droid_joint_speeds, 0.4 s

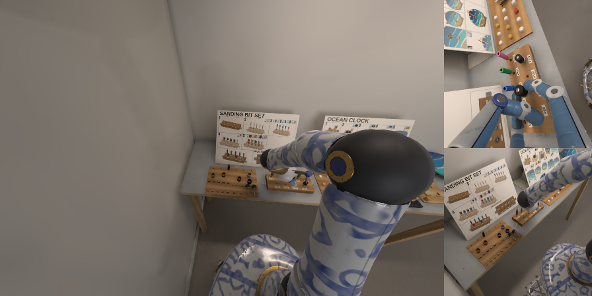R joints -14 18 10 128 -69 47 -64, 488 9 950, 42 -51 -75, -65 41 -64, 25, tips 0 29 102, 15 11 147, -14 5 147. Torso joints 516. Base. Camera 15 180 1541, 64 25 -72, 36 -93 0

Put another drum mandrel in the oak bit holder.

[-0.16, 0.20, -0.18, 0.17, -0.76, 0.23, 1.25, 0.93, 0.000, 0.000, 0.000, 0.000, 0.000, 0.000, 0.000, 0.000, 0.000, 0.000, 0.000, 0.000, 0.000]
